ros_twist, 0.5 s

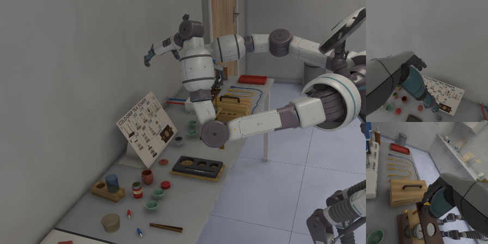R 859 49 284, 1 1 -100, -25 -97 -1, 9, tips 22 42 152, 33 66 153, 9 76 154. L 755 506 602, 54 -33 -77, -53 -85 0, 119, tips 21 14 152, 30 -130 154, 6 -130 154. Base. Camera -613 1602 1189, 67 -58 -47, -68 -72 -8

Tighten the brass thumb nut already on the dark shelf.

right_twist: {linear: {x: -0.001, y: -0.001, z: 0.002}, angular: {x: 0.00, y: 0.00, z: -0.43}}
right_gripper: {position: 0.000}
right_thumb: {thumb_x: -0.002, thumb_y: -0.023, thumb_z: 0.008}
right_index: {index_x: 0.001, index_y: 0.002, index_z: 0.000}
right_middle: {middle_x: 0.001, middle_y: 0.012, middle_z: 0.007}
left_twist: {linear: {x: 0.000, y: 0.000, z: 0.000}, angular: {x: 0.00, y: 0.00, z: 0.00}}
left_gripper: {position: 0.119}
left_thumb: {thumb_x: 0.000, thumb_y: 0.000, thumb_z: 0.000}
left_index: {index_x: 0.000, index_y: 0.000, index_z: 0.000}
left_middle: {middle_x: 0.000, middle_y: 0.000, middle_z: 0.000}
cmd_vel: {linear: {x: 0.000, y: 0.000}, angular: {z: 0.000}}
